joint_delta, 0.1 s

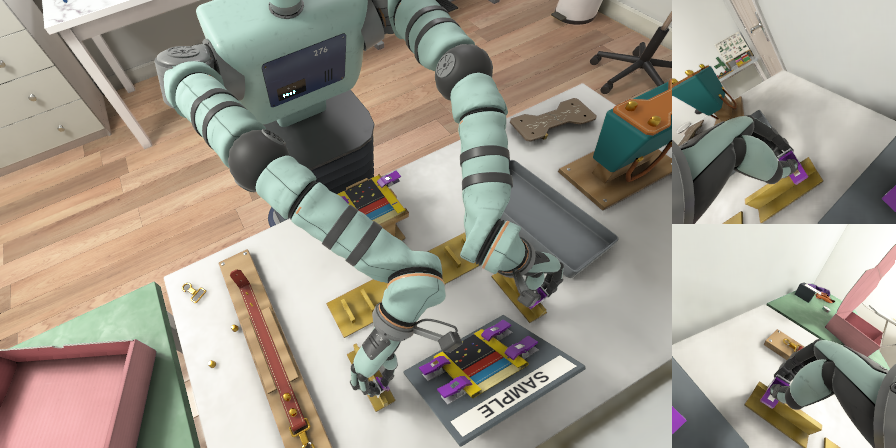R joints 112 18 -124 38 124 -93 166, 724 -160 73, 31 1 -95, 2 -100 0, 6, tips 12 33 103, 17 50 104, 4 52 104. L joints 113 18 -126 37 126 -93 167, 723 161 72, 32 0 -95, 1 -100 0, 6, tips 13 -34 103, 17 -52 104, 3 -53 104. Torso joints 159. Base. Camera 833 -218 735, -53 17 -83, 44 89 -10

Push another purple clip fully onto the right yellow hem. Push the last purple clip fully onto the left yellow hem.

R523527516534520482498494t503517492i499488495m500495498 L523528517536518488498494t502483492i500512496m500507498 B500500500
